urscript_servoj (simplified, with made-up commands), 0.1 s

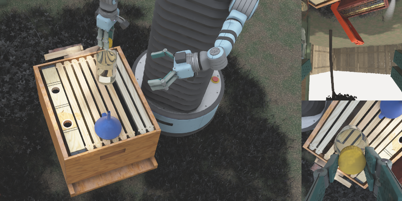R joints 7 10 92 10 -99 96, 345 -267 720, 0 0 -100, 99 -10 0, 42. L joints 24 -7 61 58 -68 -85, 485 -36 819, 29 -85 -43, 95 33 0, 120. Torso joints 357. Camera 1359 176 1909, -57 -12 -82, -37 92 12
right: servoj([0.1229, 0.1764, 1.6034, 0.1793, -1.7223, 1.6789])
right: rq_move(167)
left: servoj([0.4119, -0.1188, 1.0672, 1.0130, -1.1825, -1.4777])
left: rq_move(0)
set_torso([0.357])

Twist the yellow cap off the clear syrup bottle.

right: servoj([0.0368, 0.2479, 1.5901, 0.2470, -1.6315, 1.6862])
right: rq_move(187)
left: servoj([0.4099, -0.1174, 1.0700, 1.0148, -1.1829, -1.4778])
